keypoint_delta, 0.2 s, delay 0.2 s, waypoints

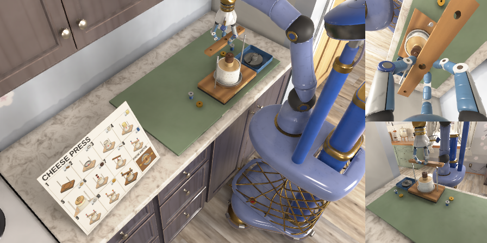R 174 943 1213, 0 100 -1, -73 1 68, 34, tips 0 -31 147, 17 14 144, -18 14 144. Base. Camera 1231, -1 78 62, 100 1 0

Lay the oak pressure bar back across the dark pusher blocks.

R528504502490501512511500492t500514496i494492497m505492498 B500500500
